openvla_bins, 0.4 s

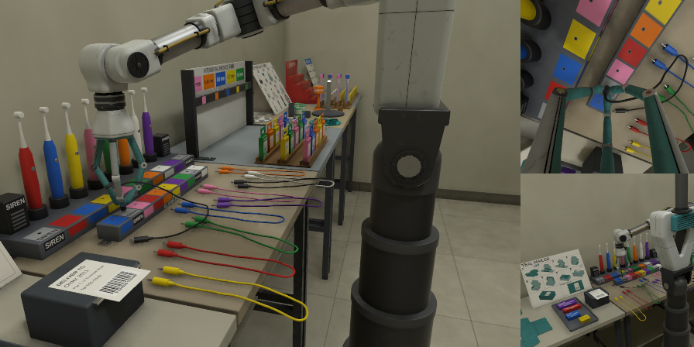R -301 61 884, 1 95 31, 95 8 -29, 6, tips 0 -13 198, 7 4 197, -6 4 196. Base. Camera 391, -1 -95 -31

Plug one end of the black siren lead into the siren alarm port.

128 127 128 128 128 128 0 128 119 131 138 136 134 119 135 132 128 128 128
